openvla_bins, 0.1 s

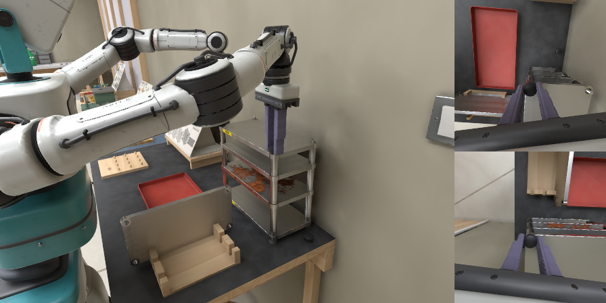R 124 -11 712, 5 92 39, -37 -34 86, 28. L -18 -107 959, 5 92 38, 76 -28 59, 28. Base. Camera 582, -5 -92 -38

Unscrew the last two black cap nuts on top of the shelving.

128 128 128 126 96 115 79 128 128 128 127 96 115 77 128 128 128
